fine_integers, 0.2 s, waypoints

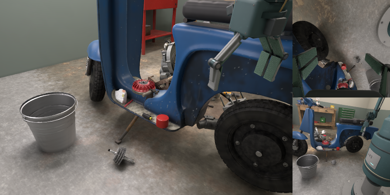R -197 -691 399, 6 -9 -99, 45 89 -5, 164. Camera -339 -145 617, 58 -66 -47, -75 -67 2
-19654,-69144,39930,6971,29782,-1061,16385

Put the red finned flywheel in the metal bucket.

-19670,-69138,38230,6967,29781,-1049,16392
